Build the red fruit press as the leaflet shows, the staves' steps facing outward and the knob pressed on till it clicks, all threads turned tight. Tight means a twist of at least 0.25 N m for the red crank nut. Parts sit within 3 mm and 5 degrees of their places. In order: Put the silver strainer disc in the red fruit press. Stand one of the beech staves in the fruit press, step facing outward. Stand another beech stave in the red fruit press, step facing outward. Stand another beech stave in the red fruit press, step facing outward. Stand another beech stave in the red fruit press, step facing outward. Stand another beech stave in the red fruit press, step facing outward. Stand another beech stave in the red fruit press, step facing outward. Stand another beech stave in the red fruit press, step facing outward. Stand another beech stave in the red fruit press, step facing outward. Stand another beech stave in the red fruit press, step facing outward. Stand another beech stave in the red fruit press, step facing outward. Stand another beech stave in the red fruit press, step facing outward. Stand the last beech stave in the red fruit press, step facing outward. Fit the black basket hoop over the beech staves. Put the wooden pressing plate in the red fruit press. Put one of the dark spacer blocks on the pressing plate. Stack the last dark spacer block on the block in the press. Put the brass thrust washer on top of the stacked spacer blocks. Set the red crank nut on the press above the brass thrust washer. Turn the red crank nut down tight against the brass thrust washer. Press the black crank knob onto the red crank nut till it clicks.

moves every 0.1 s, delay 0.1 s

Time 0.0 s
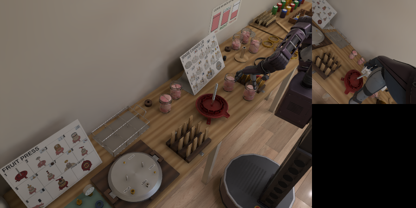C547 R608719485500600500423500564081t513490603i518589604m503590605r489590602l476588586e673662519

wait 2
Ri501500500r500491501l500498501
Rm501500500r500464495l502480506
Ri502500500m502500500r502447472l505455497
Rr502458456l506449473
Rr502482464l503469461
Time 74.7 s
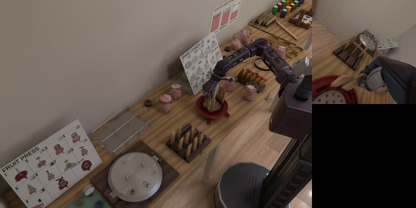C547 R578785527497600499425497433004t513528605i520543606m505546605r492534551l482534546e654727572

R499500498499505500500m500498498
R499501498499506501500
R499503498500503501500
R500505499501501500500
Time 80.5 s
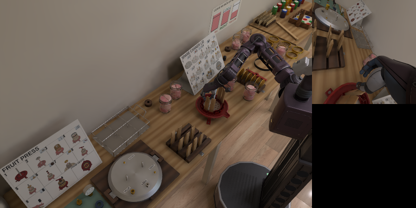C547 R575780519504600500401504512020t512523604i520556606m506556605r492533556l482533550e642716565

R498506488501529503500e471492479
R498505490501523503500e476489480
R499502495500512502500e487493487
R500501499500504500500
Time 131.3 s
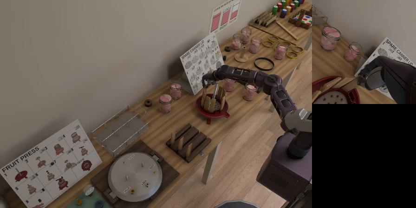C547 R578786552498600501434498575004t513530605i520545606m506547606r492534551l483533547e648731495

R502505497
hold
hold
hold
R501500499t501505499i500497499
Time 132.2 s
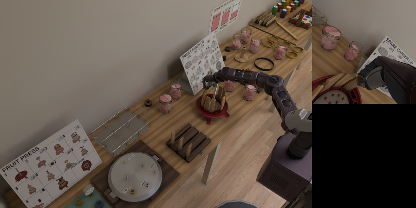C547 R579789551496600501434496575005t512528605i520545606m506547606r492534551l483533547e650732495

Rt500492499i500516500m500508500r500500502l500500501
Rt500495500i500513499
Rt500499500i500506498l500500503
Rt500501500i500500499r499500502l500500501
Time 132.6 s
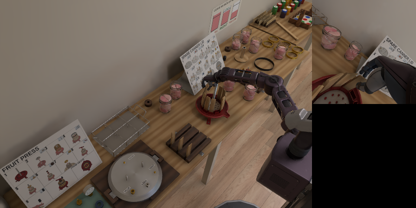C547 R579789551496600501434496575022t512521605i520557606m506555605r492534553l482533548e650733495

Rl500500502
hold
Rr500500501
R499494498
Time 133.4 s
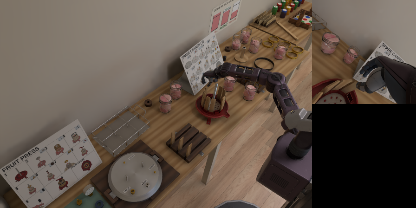C547 R577777549495600502435496576020t512523605i520556606m506556606r491534555l482533550e651728495

R463505446
R461509444500499499500
R462510444499498499500e474496496
R462510444e469495494
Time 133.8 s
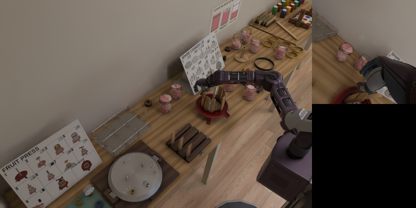C547 R562779528497600502433497575020t512523605i520556606m506556606r491534555l482533550e646725495

R462510443
R462510444500499499500
R462510444
R462510445500499499500e458504484
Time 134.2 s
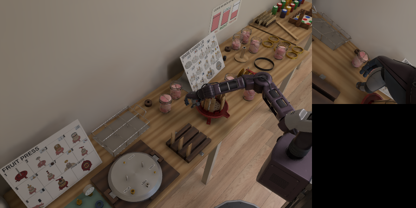C547 R546783505498600501432498573020t512523605i520556606m506556606r491534555l482533550e632724492

R462511444499498499500e456503480
R462510444e455505476
R462511443500499499500e456508472
R465509448500499499500e459508470
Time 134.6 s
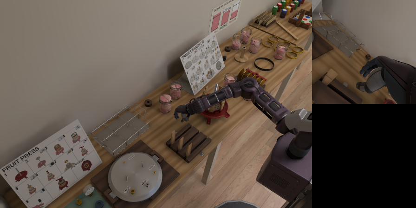C547 R530788483499600500431500572020t512523605i520556606m506556606r491534555l482533550e613726484

R478505466e474504479
R492502487
hold
hold
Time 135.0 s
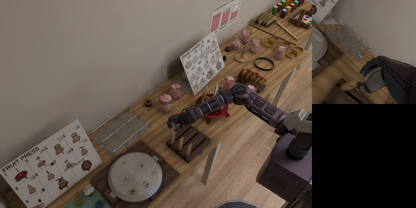C547 R522790471500600500430500572020t512523605i520556606m506556606r491534555l482533550e602728475

R501499499
hold
hold
R500510499
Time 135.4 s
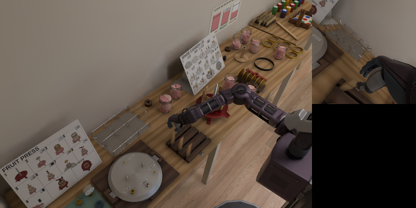C547 R523790472500600500430500572020t512523605i520556606m506556606r491534555l482533550e602728475

R500521499
R500525499
R500521499
R501513499
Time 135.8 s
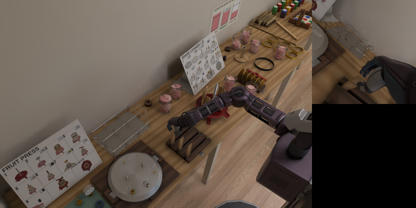C547 R522798472500600500430500572020t512523605i520556606m506556606r491534555l482533550e601732475

hold
hold
hold
Rt500506500i500494500m500494500
hold
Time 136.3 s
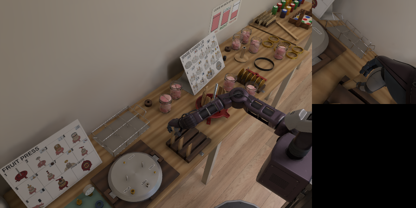C547 R523800472500600500430500572020t512523605i520556606m506556606r491534555l482533550e601734475

Rt500506500i500493500m500494500
Rt500506500i500493500m500494500
Rt500505500i500493500m500494500
Ri500493499m500494499
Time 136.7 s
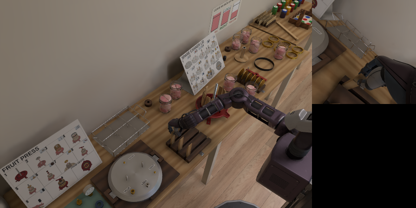C547 R523800472500600500430500572005t512530605i520547606m506548606r491534555l482533550e601734475

Rt501505498i499496498m499498498
Rt501507497r500500498l500500498
R501486499
R502461500m500498499r500500498l500500498e506475504
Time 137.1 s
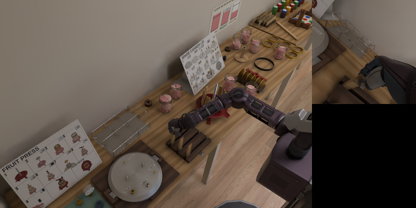C547 R523800472500600500430500572004t512530605i520546606m505547605r491534554l482533549e601734475

R513447507500503501500r500500498l500500498e514465510
R529453518500506500500
R543465528500509500500
R549472534500510500500e544472522
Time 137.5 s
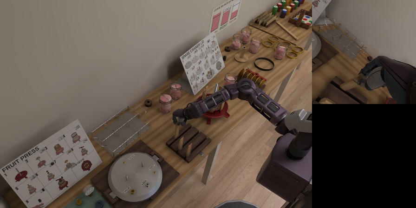C547 R528783475500600500433500574004t512530604i520546606m505547605r492534552l482533547e607723479

R551474534500510500500e545471518
R550474533500510499500e546473514
R550475533500511499500e547476511
R551475535500511499500e550481509
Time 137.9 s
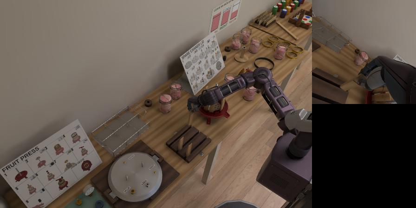C547 R548772489499600500444499583004t512530604i520546606m505547605r492534552l482533547e626712487

R552475534500511499500e551488508
R551475533500510499500e550494506
R551475534500511499500e549490501
R550475534500511500500e547491498
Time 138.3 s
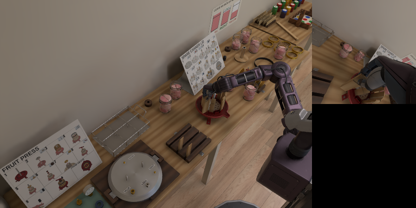C547 R569762503499600500457500590004t512530604i520546606m505547605r492534552l482533547e647707490

R549477533500511500500e545497497
R550482533500510499500
R539503526500508499500
R521534514
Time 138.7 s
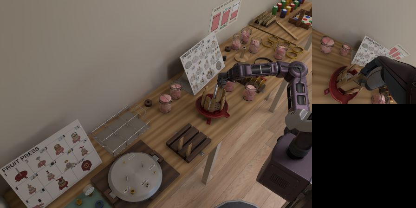C547 R592753519499600500472500596004t512530604i520546606m505547605r492534552l482533547e665706489

R506552506
R499550505
R497541506
R497535506
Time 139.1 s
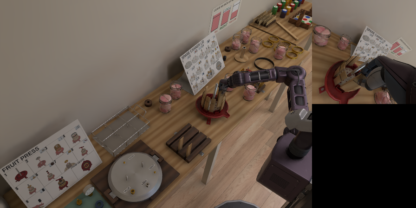C547 R595772523500600500475500597004t512530604i520546606m505547605r492534552l482533547e669714491

R498526504
hold
R500502499
hold
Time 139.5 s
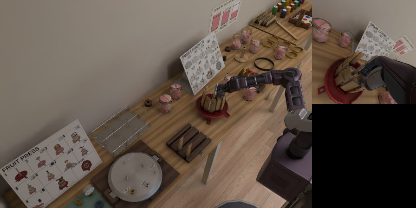C547 R595781525500600500474500597004t512530604i520546606m505547605r492534552l482533547e666718493

hold
R500502499500503500500
R500504499500505500500
R500506499
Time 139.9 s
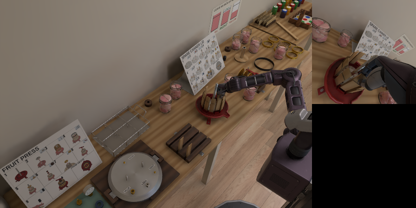C547 R595781524500600500476500597004t512530604i520546606m505547605r492534552l482533547e666718493

R500506499
R501506499
R500506499
R500508497501500500500
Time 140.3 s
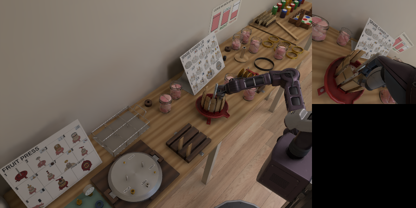C547 R595784525500600500479500598004t512530604i520546606m505547605r492534552l482533547e665719493

R499509496503500500500
R500510495503500500500
R500509496503500500500
R500506497
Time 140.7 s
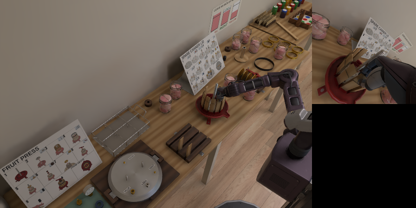C547 R595787524500600502479498598004t512530604i520546606m505547605r492534552l482533547e664721494

hold
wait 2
Rt500503499i500498499m500499499
Rt500501500i500499500m500499500
Rt500498500i500502500m500502500
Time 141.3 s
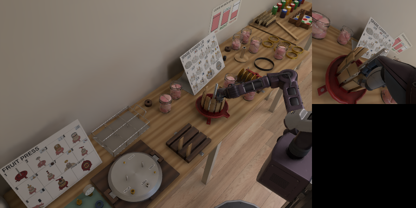C547 R595789523500600504479496598004t512530604i520546606m506547605r492534552l482533547e664722494

Rt500496500i500504500m500504500
Rt500492500i500510500m500509500r500500501l500500501
Rt501494500i500508500m500507500r500500502
Rt501497500l501499502
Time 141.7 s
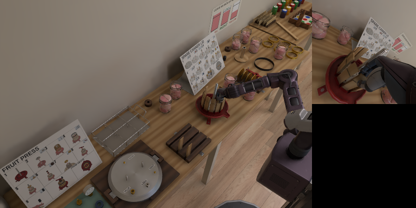C547 R595789523500600504479496598013t512526605i520551606m506552605r492534552l482533547e664722494

Rr500500502l501499502
Rr500500502l500500501
Rl500500501
R499487498r500500501
R498464497
